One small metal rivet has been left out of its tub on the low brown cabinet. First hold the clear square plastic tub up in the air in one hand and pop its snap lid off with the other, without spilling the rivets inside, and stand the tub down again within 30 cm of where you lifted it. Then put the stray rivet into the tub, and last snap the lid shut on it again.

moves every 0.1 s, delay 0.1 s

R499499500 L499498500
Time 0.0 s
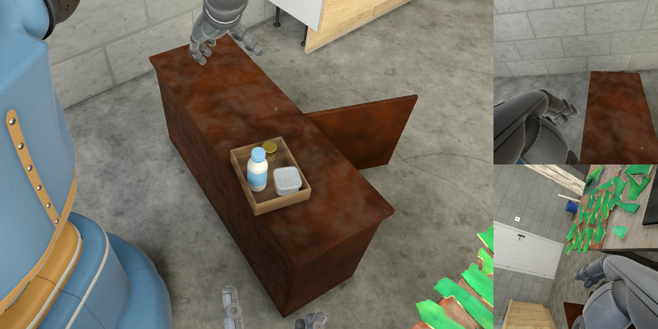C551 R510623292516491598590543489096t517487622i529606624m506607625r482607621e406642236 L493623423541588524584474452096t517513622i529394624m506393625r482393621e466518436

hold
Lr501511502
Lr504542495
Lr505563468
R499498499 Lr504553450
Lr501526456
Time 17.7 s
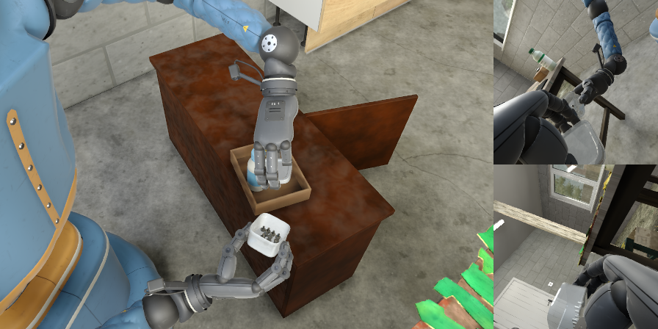C551 R510657334549465579585500447052t516514623i527582625m506582625r485576621e417645262 L514652372520596479514518597061t517493624i527416625m506416625r486457556e454596456

L499512532502486499500e490466514
L500511533502486501500e492472510
L500512536502485504500
L500514537503484507500t501474497i499513499
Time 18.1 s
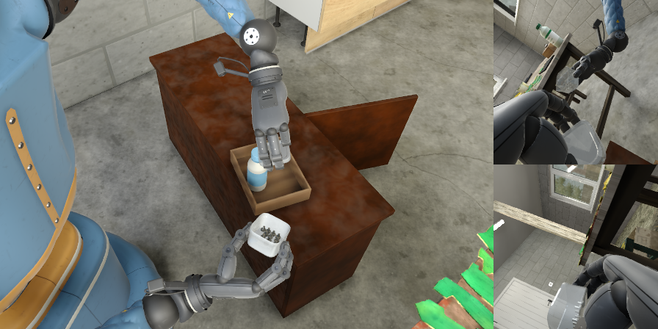C551 R510657334549464579585500447052t516514623i527582625m506582625r485576621e417645263 L515657387525596487492515599061t517493624i527416625m506416625r486457556e450583462

Rt504525495 L500513538503484509500
L501512538502485509500
L501512538502485509500
L501514537503484510500
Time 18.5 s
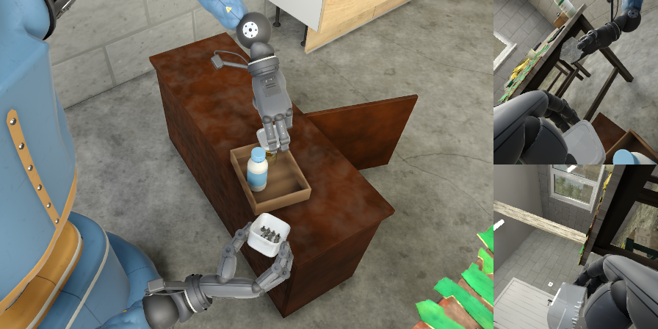C551 R510657334550465579585500447052t517514623i527582625m506582625r485576621e417645262 L516664404514599495468510594061t516493624i527416625m506416625r486457556e444584463

L501519536503484509500
L502524532502487507500
L500529521501492505500e508509496
L499531511501496502500e503525493
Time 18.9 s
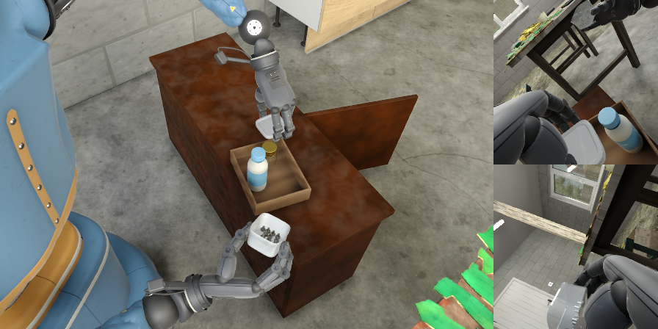C551 R510657334550465579585500447052t517514623i527582625m506582625r485576621e417645263 L517675419501600499447502585061t516493624i527416625m506416625r486457556e446586462

L499533505501498501500e498535490
L499535502e497539487
L499531499
L498522498
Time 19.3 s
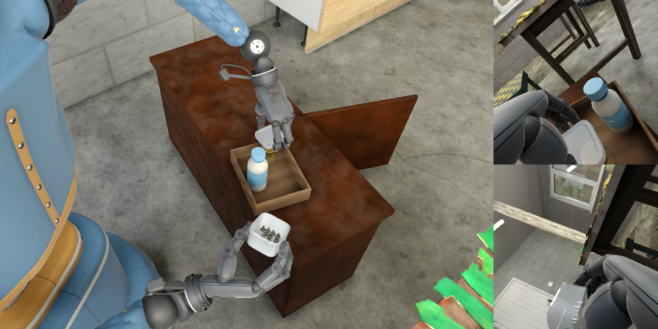C551 R510657334550465579585500447052t517514623i527582625m506582625r485576621e417645262 L517690421499600500445500584061t516493624i527416625m506416625r486457556e444601457

L499512499t502484500i499508500m500508499
Lt500497500i500501500m500501500
L499499500t500501500i500499500m500499500
L499498500t500501500i500498500m500498500
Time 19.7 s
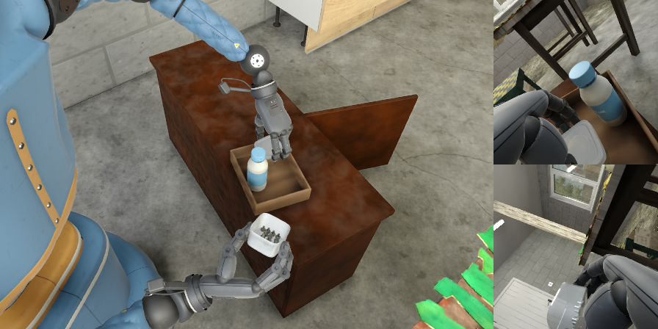C551 R510657334550465579585500447052t517514623i527582625m506582625r485576621e417645262 L517696421500600500445500584063t516495624i527415625m506415625r486457556e444604455

Lt500501500i500498500m500498500
Lt500502500i500497500m500498500
Lt500505500i501494500m500494500r500501503
Lt500503500r500502506
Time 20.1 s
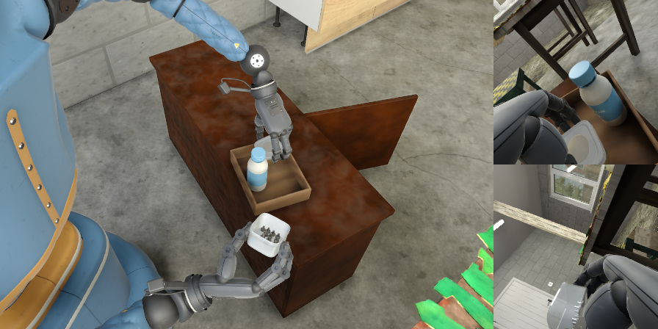C551 R510657334550465579585500447052t517514623i527582625m506582625r485576621e417645262 L517696421500600500445500584070t516498624i527411625m506411625r486457556e444604455

Li500497500r500502507
Lt501499500r500502506
Lr500501505
hold
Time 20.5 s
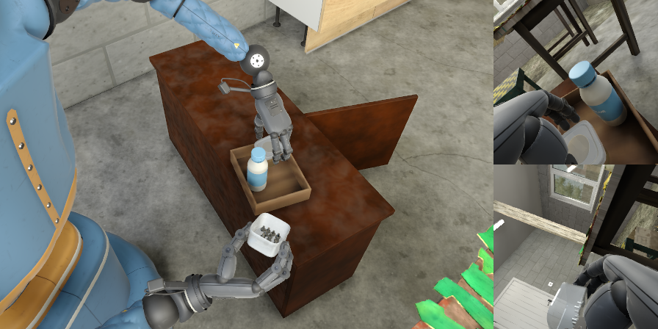C551 R510657334550465579585500447052t517514623i527582625m506582625r485576621e417645263 L517696421500600500445500584075t517499624i528408625m506408625r487460564e444604455

hold
L499488500t500499500m500501500r500500501
L499476500t500494500i500502500m500503499r500500499
L499463499500500499500t500498500i500501500m500501500r500500501
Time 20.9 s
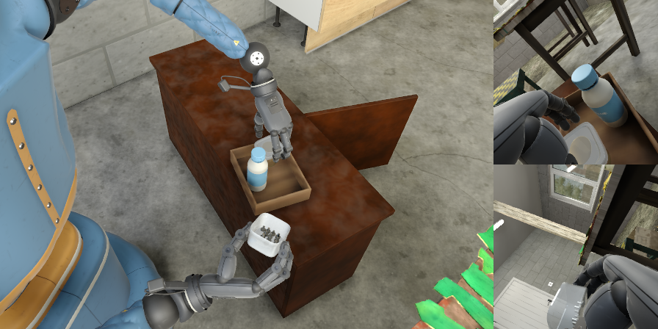C551 R510657334550464579585500447052t517514623i527582625m506582625r485576621e417645263 L517691421500600500445500584073t517498624i528408625m506409625r487460566e445600458

L499456496500501498500t500501500e503459514
L498459485500505494500t500502500m500499500e500467510
L496467475499509489500e493482506
L495474471498512487500
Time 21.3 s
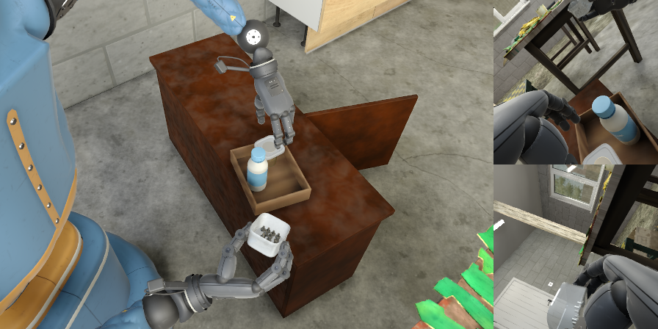C551 R510657334550464579585500447052t517514623i527582625m506582625r485576621e417645262 L516674415509600499452505587072t517497624i528409625m506409625r487460567e444585462

L495480470498512486500
L495482469498512486500
L495482469498512486500
L496483469499512486500
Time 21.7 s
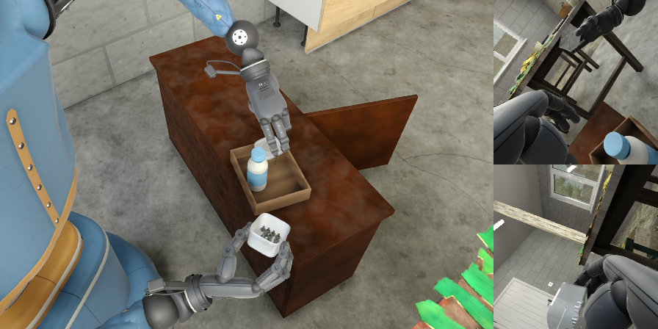C551 R510657334550464579585500447052t517514623i527582625m506582625r485576621e417645263 L515666401530595493471516594072t517497624i528409625m506409624r487460567e439588463

L496483469499512486500
L495483469498512486500
L496482468498512486500
L496480464498514489500
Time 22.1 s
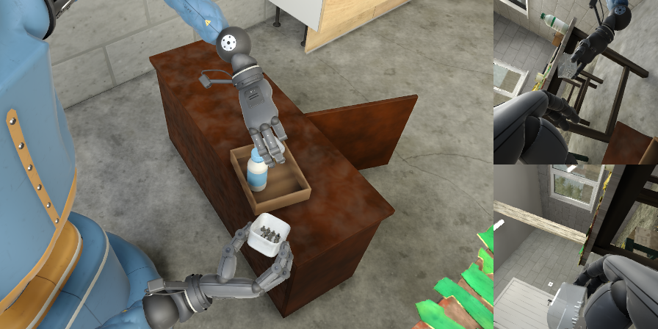C551 R510657334550465579585500447052t517514623i527582625m506582625r485576621e417645263 L515659387547587484493522597072t517497624i528409625m506409624r487460567e438592462

L497477460498516492500
L497476459498516496500e523509493
L497477460498516499500e522519488
L498477460498516502500e520534481
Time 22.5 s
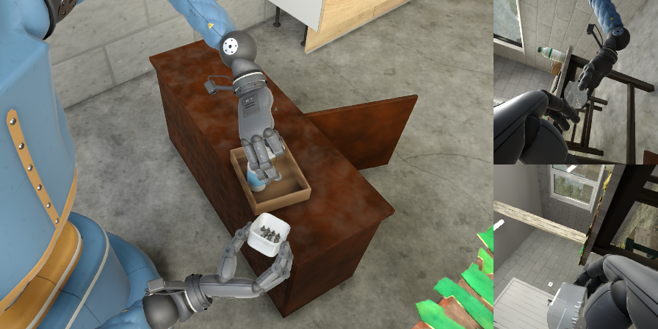C551 R510657334550465579585500447052t517514623i527582625m506582625r485576621e417645263 L514650369548582470519524595072t517497624i528409625m506409624r487460567e446595459

L499475459499516504500e522544473
L499475457499516504500e531540467
L500473454499517504500e540530464
L500482458499516504500
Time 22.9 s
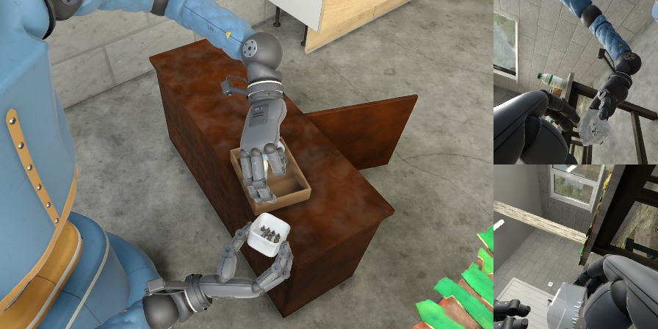C551 R510657334550465579585500447052t517514623i527582625m506582625r485576621e417645263 L513640349533585458540527587072t517497624i528409625m506409624r487460567e459611446

L499500466499513503500
L498517477499508502500
L497525487
L497525493
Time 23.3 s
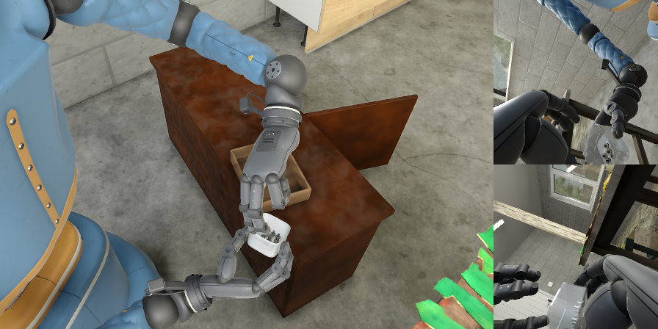C551 R510657334550465579585500447052t517514623i527582625m506582625r485576621e417645263 L512646338524585454551529581072t517497624i528409625m506409624r487460567e466619435

L496520495500500500500
L497513496
L498505498
L499500500
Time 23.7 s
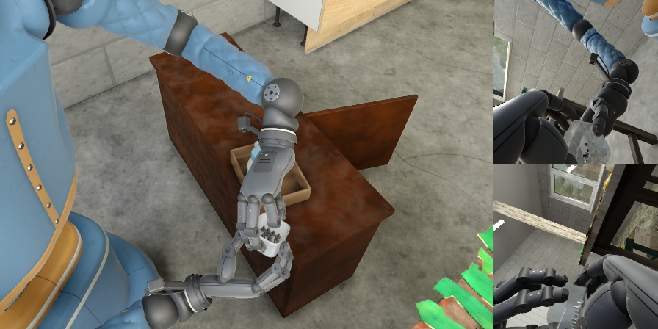C551 R510657334550465579585500447052t517514623i527582625m506582625r485576621e417645263 L511652337524585454551530581072t517497624i528409625m506409624r487460567e465622433

hold
Lt500495500i500504500m500505500
hold
Li500504500m500505500
Lt500496500i500505500m500505500
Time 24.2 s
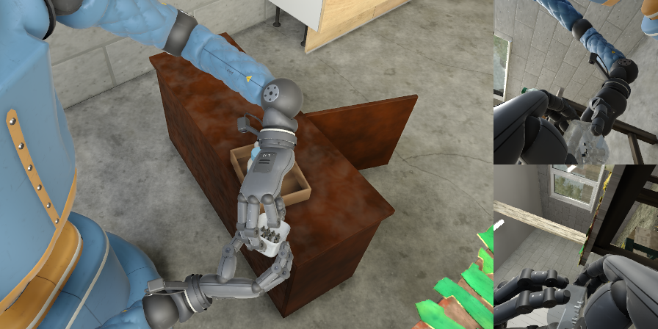C551 R510657334550465579585500447052t517514623i527582625m506582625r485576621e417645263 L511652337524585454551530581065t517493624i527412625m506413624r487460567e464622433

Lt500496500m500505500
Lt500496500i500505500m500505500
Lt500496500i500505500m500501500
Lt500496500m500499500
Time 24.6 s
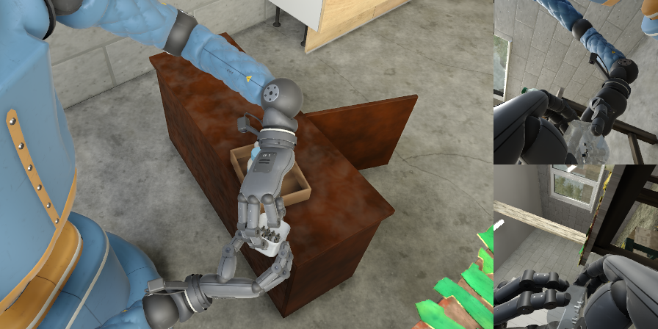C551 R510657334549465579585500447052t517514623i527582625m506582625r485576621e417645263 L511652337524585454551530581056t517490624i527418625m506417625r487460567e464622433

Li500501500m500502500r500500499
Lt500492500i500503500m500505500r500500497
Lt501487499i500506500m500507499
Lr500500497
Lt501487498i499508499m500508498r500500497
Lm500508499r500500497
Lr500500497
Lt501487499m500507499r500500497
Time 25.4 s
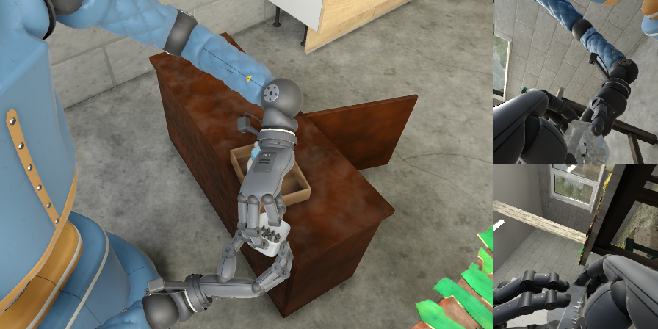C551 R510657334549465579585500447052t517514623i527582625m506582625r485576621e417645263 L511652337524585454551530581053t517488623i527418625m506418625r487460561e464622433

hold
Rt501514498i499491499m500495499 Lr500499497
Rt500501500i500499500m500499500
Rt500499500i500501500m500501500r500501500
Rt500499500i500502500m500502500r500502500 Lr500499499
Rt500499500i500502500m500502500r500503500
Rt500498500i500502500m500503500r500504500
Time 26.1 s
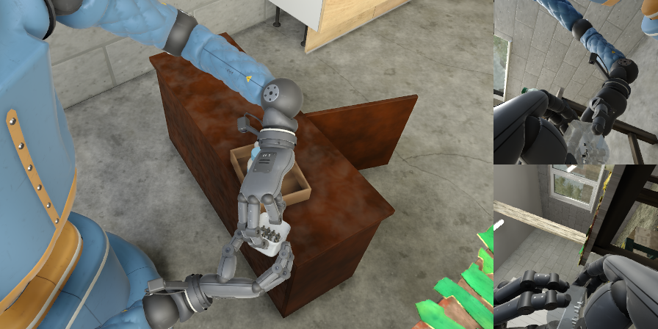C551 R510657334550465579585500447056t517511623i527585625m506584625r485578621e417645263 L511652337524585454551530581054t517488623i527418625m506418625r487458557e464622433

Rt500491500i501507500m500507500r499512500
Rr499512500
Rt500494500i500503500m500504500
hold
